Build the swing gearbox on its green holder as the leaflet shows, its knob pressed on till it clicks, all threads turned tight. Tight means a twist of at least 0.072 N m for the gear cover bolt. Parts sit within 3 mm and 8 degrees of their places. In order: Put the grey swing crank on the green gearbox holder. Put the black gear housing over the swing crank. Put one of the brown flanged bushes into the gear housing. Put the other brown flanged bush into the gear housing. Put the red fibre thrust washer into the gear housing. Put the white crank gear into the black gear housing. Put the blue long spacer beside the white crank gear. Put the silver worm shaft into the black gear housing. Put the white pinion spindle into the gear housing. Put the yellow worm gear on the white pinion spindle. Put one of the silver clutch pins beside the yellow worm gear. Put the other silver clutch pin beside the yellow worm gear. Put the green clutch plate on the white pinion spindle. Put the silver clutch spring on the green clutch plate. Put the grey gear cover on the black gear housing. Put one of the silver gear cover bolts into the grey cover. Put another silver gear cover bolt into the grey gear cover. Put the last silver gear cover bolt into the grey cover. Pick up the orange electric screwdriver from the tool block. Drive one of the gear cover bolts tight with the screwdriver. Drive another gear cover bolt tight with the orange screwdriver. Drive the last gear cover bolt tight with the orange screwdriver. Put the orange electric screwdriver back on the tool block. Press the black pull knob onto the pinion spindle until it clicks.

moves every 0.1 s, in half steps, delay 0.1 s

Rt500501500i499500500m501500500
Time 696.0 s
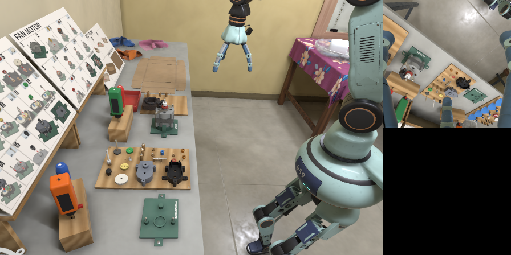C537 R544587476500600500521500402142t500418647i571541647m429541647e613508427

Rt500512500i490494500m510494500
R500498500
Rt500510499i491495499m509495499
Rt500507499i491495499m509495499
Rt500506500i490495500m510495500
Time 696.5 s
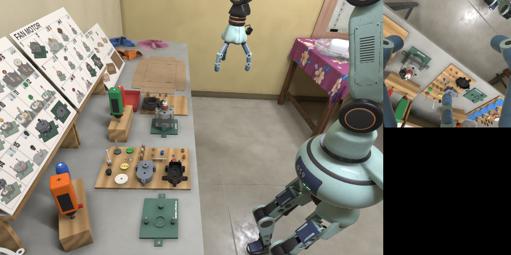C537 R544587476500600500521500402123t500430647i560535647m440535647e613508427

Rt500505500i490494500m510494500
Rt500506500i489494500m511494500
Rt500507500i490494500m510494500
Rt500508500i490494500m510494500
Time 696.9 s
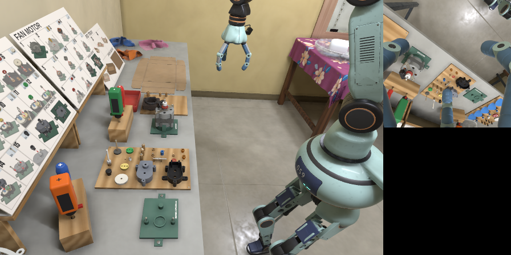C537 R544587476500600500521500402100t500438646i548528647m452528647e613508427

Rt500509500i490494500m510494500
Rt500509500i490494500m510494500
Rt500509500i490494500m510494500
Rt500511500i490494500m510494500
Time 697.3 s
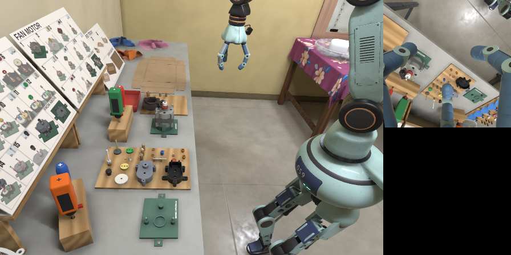C537 R544587476500600500521500402075t500448646i536521647m464521647e613508427

Rt500512500i490494500m510494500
Rt500512500i489494500m511494500
Rt500512500i490494500m510494500
Rt500512500i495497500m505497500
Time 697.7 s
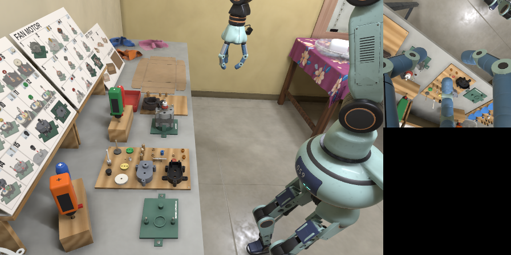C537 R544587476500600500521500402047t500462647i525514647m475514647e613508427

Rt500512500i496498500m504498500
Rt500503499i495497498m505497498
Rt500511495i483490491m517490491
Rt500504499i495497498m505497498
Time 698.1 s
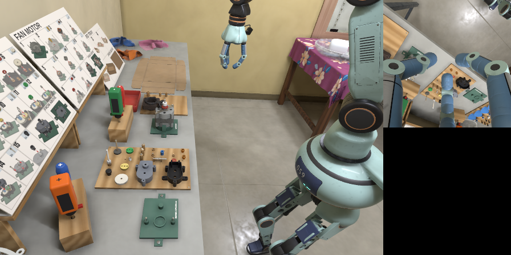C537 R544587476500600500521500402028t500476646i518510647m482510647e613508427

Rt500513495i488493493m512493493
Rt500499503i509505505m491505505
Rt500501500i499500500m501500500
Rt500494504i510506505m490506505
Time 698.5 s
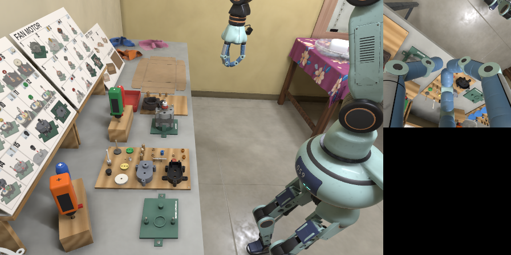C537 R544587476500600500521500402011t500483644i510506643m490506643e613508427

Rt500497502
hold
hold
B501500500
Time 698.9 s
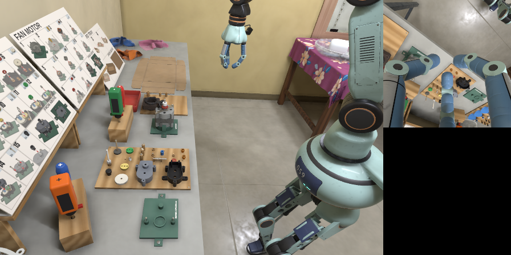C537 R544587476500600500521500402023t500480647i517510646m483510646e613508427

B507502497
B518506493
B531509488
B542512484
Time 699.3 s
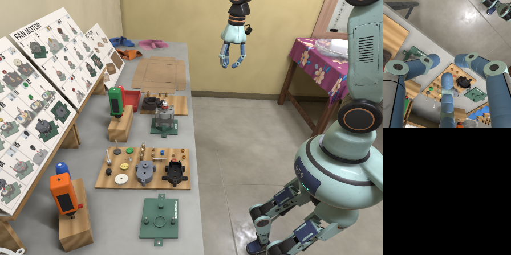C537 R542587476499600500520500402024t500480647i517510647m483510646e610508426

B550515480
B556516478
B559517477
B559517477
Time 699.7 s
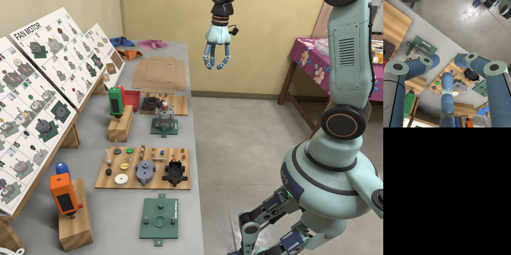C537 R525587471500600500515500401024t500480647i517510647m483510647e591508417

B556516478
B552515479
B545513482
B536510486
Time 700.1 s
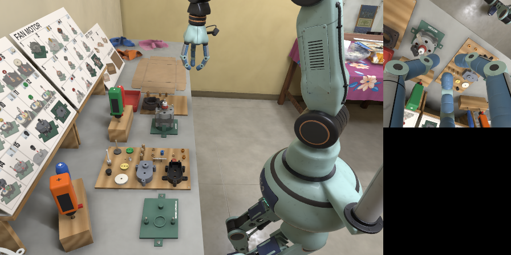C537 R504587466500600500507500400024t500480647i517510647m483510647e564508407

B525507490
B514504494
hold
hold
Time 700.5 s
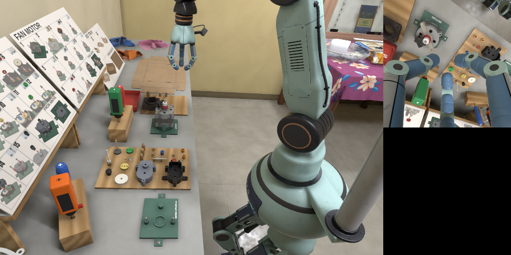C537 R496587465500600500504500400024t500480647i517510647m483510647e557508405

hold
hold
hold
hold
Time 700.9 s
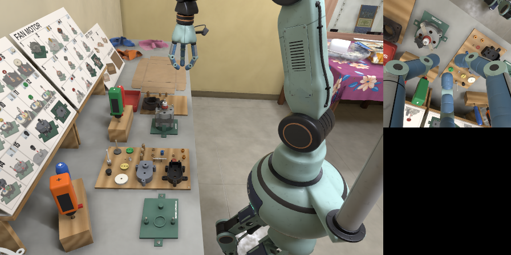C537 R497587465500600500505500400024t500480647i517510647m483510647e557508405

hold
R482498487500504500500
R459496472500508500500
R435498458500512500500
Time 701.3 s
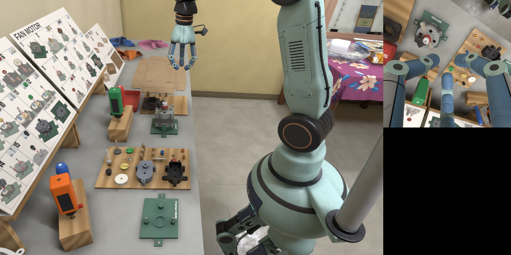C537 R494587463500600500502500400024t500480647i517510647m483510647e556509404

R419500449500516500500
R410500442500518500500
R410500442498518501500
R412502441498518501500
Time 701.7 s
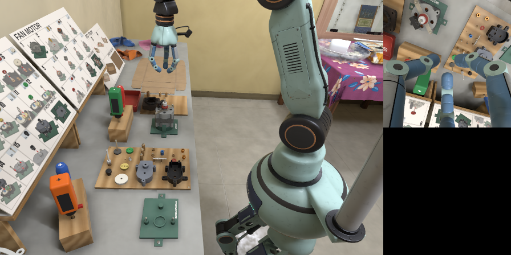C537 R479586453500600501492501400024t500480647i517510647m483510647e549511404

R412502441500516500500
R410500442501516502500
R410500442499518503500
R412502441498518501500
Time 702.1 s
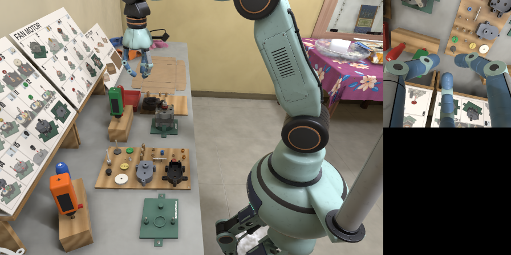C537 R459586440501600501479501402024t500480647i517510647m483510647e538518404

R413508443498518501500
R428536453499516503500
R448564465499516503500
R474586482498518501500
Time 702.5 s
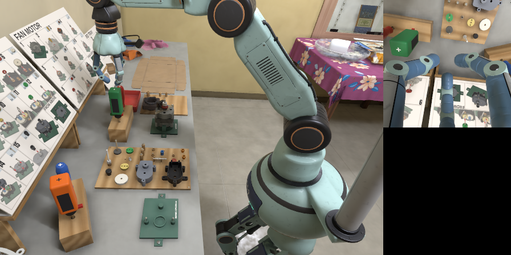C537 R440592427500600501464501407024t500480647i517510647m483510647e522530402

R494600497498518501500
R500604500501516502500
R502606499501516502500
R502604499500518500500
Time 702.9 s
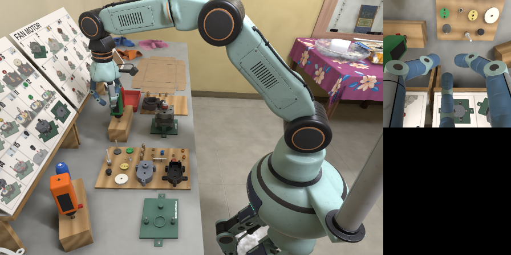C537 R438614425500600500452500412025t500480647i517510647m483510647e518534403

R501604502500518500500
R501602502500516500500
R500592500501512502500
R502568499501506502500
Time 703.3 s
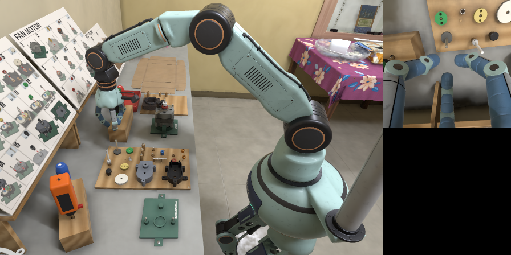C537 R438637425501600500441500419025t500480647i517510647m483510647e513541404

R503546501
R501522502
R500506500
hold
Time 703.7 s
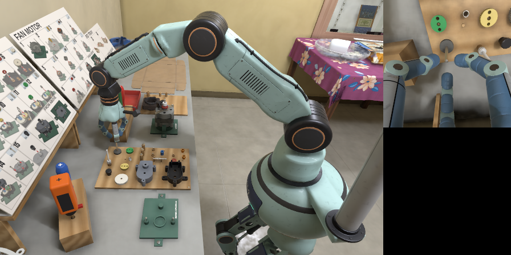C537 R438645426500600500440500420025t500480647i517510647m483510647e512543404

hold
R497514502
R497530502
R498530501
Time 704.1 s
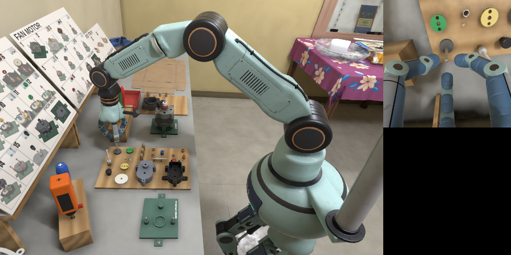C537 R438646426500600500440500420025t500480647i517510647m483510647e511544404

R500520500
R500510500
hold
hold
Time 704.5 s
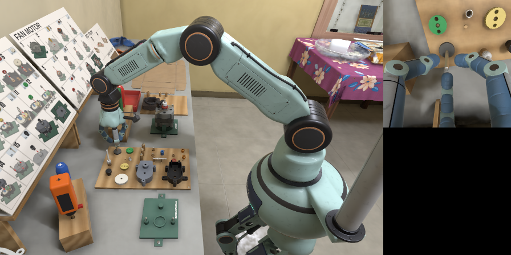C537 R437651426500600500440500420025t500480647i517510647m483510647e510546405

hold
Rt500506500i496498500m504497500
hold
Rt500506500i496497500m504497500
Rt500506500i496497500m505498500
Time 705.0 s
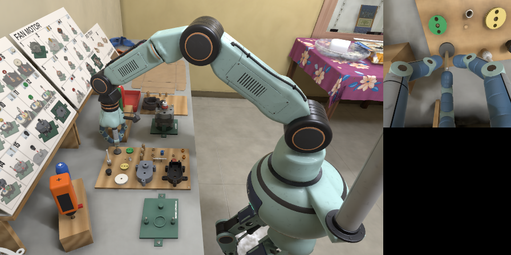C537 R437651426500600500440500420015t500485647i514508647m486508647e510546405

Rt500506500i496497500m505498500
Rt500506500i495498500m505498500
Rt500506500i495498500m505497500
Rt500505500i495497500m505497500
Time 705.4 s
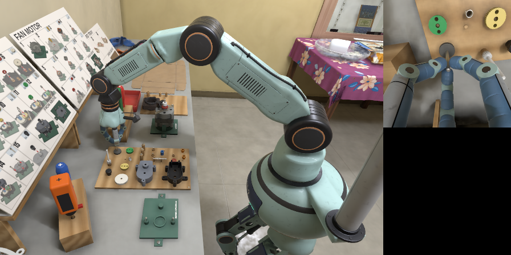C537 R437651426500600500440500420005t500491647i510506647m491506647e510546405

R500496500t500502499i498499499m502499499
R500488500t500506496i493496495m507496495
R504474491t500510494i488493492m512493492
R514456476t500511493i486492490m514491490
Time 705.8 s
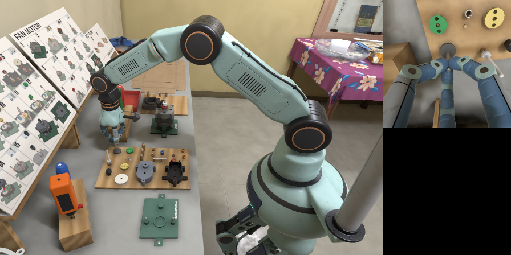C537 R438649425500600500440500420001t500494647i509505647m492505647e511544404

R531458453i486492491m514492491
R547474428500502500500
R557490413t500510495i487493492
R559498409
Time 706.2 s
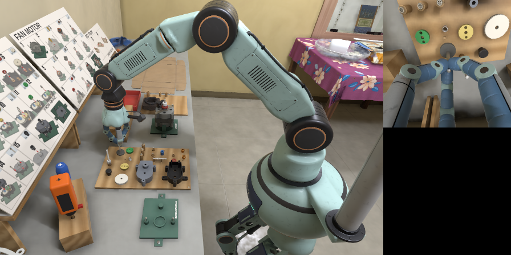C537 R445643413499600501440500420000t500494646i508504646m492504646e516536399

R559500409
R559498409
R559498409
R560500411
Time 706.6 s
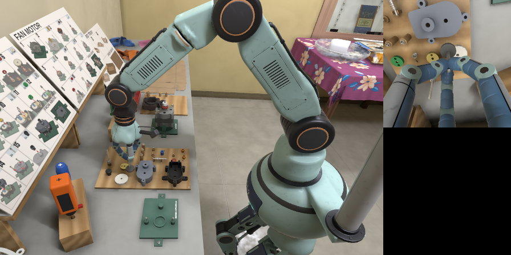C537 R459643393499600501439500420000t500494646i508504646m492504646e525526390

R560500411
R558498410497502499500
R558498410
R559500409
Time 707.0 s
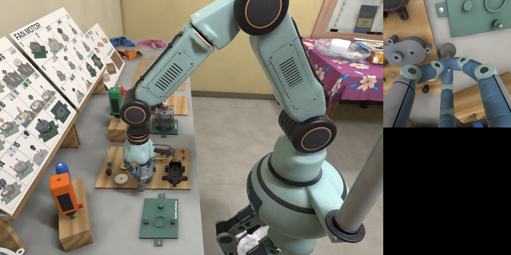C537 R472643374499600500439500421000t500494646i508504646m492504646e532520382

R557502413
R554504417
R543512434
R525524463
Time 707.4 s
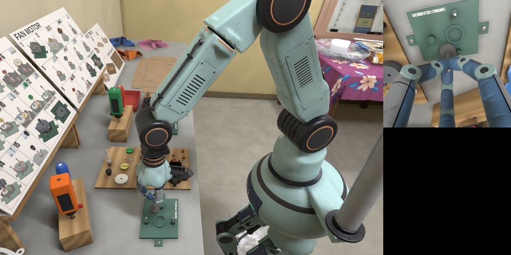C537 R485643355499600500439500421000t500494646i508504646m492504646e538516375

R508524486
R503514496i486494492m514493491
hold
hold
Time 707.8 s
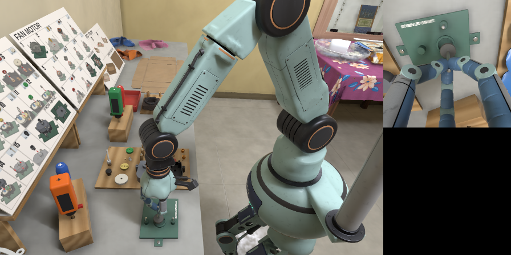C537 R487647352500600500439500421000t500494646i508505646m492505646e537517372

hold
R503512505
R507522508
R505522504499500503500
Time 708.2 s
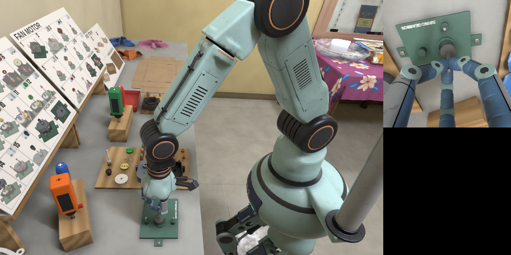C537 R487649353500600500439500421000t500494646i508505646m492505646e537518372

R501516502
hold
R500502500
hold
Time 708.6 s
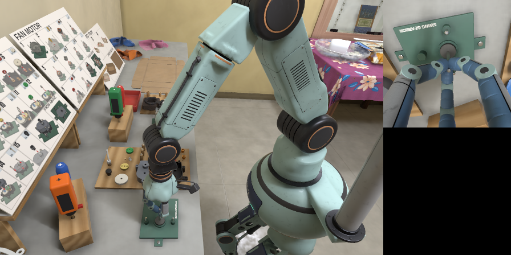C537 R487652353499600499439499421000t500494646i508505646m492505646e535519372

hold
Rt500505497i493497496m508497496
Rt500501500i499500500m501500500
Rt500498500i502501500m498501500
Rt500496500i503502500m496502500
Rt500488499i509505499m491504499
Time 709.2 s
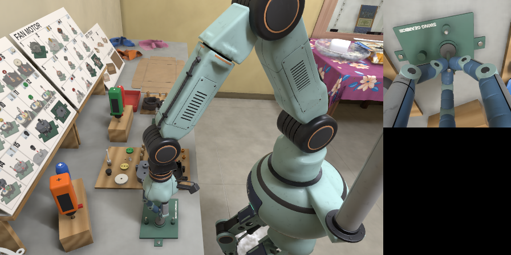C537 R487652353499600499439499421004t500492647i510506647m490506647e535519372

Rt500488500m492504500
Rt500492500i504502500m495502500
hold
hold
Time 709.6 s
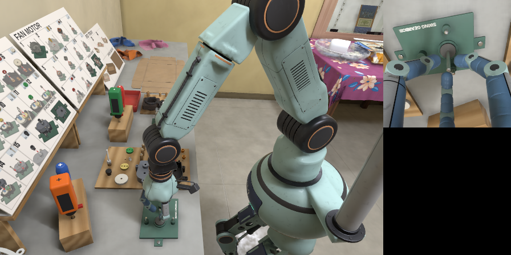C537 R487652353499600499439499421022t500481646i516510646m483509646e535519372

hold
R500494500
R500480500
R500474500
R500474500
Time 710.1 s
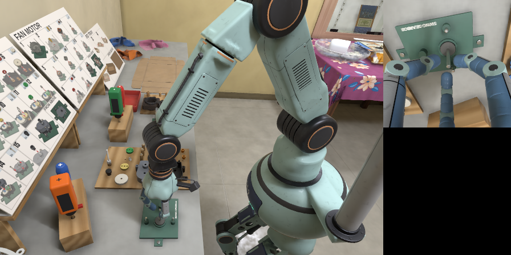C537 R487649353499600499439499421022t500481646i516509646m483509646e536518372

R500482500
R500492500
hold
hold
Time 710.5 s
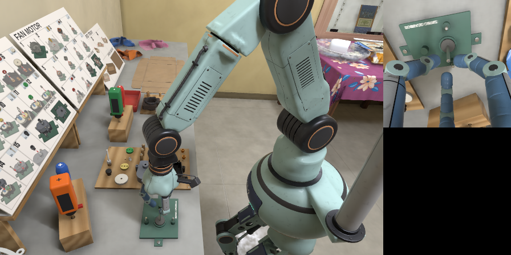C537 R488646353499600499439499421022t500481646i516509646m483509646e539516373

R504498516t500494500i506503500m495504500
R507496533t500482500i516509500m484510500
R510498543502498499500t500471500i526515500m475515500
R510500547t500476500m479512500
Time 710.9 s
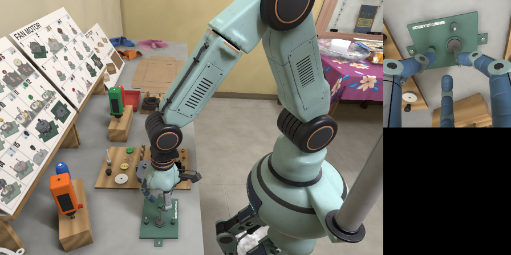C537 R489646358499600499439499421044t500469647i525514646m474515647e540515375

R511500549500498500500
R511498549500498500500m494503500
R512500546
R510500547502498499500
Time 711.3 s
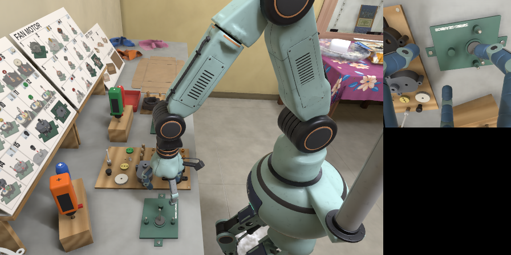C537 R491646369499600499440499420083t500450647i543524646m457525647e542513380

R511500549
R511500549
R512500546500498500500
R512500546
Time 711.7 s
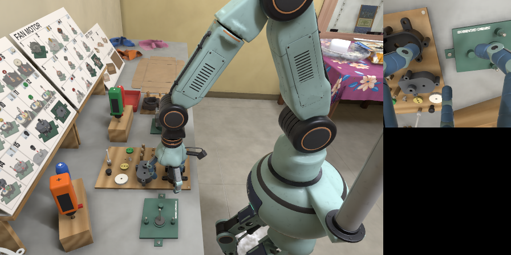C537 R494646380499600499442499419083t500450647i543525646m457525647e544512384

R511500549502498499500
R510500547502498499500
R510500547
R511502549502498499500
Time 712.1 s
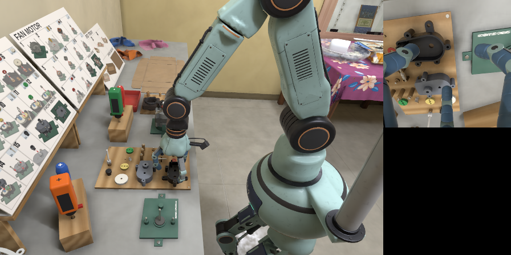C537 R496646389500600500443499418083t500450647i543525646m457525647e545512387

R511510544
R510520538500498500500
R507528526
R502530512
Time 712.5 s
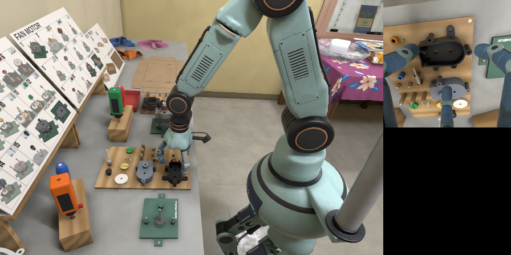C537 R498650399500600499444499417083t500450647i543525646m457525647e542513391

R502520503502500499500
hold
hold
R500500500
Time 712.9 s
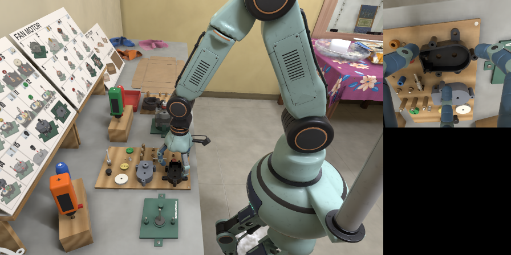C537 R498652399500600500444500417083t500450647i543525646m457525647e540514391

R500504500
R501514502
R501526502
R499532503
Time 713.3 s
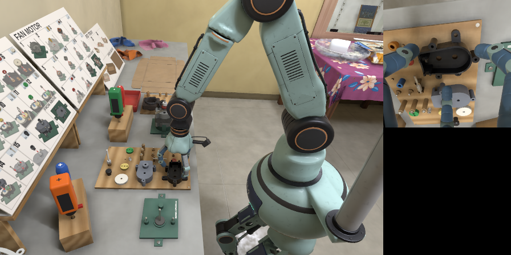C537 R498654399500600500444500417083t500450647i543525646m457525647e539515392

R500534500
R500526500
R500516500
hold
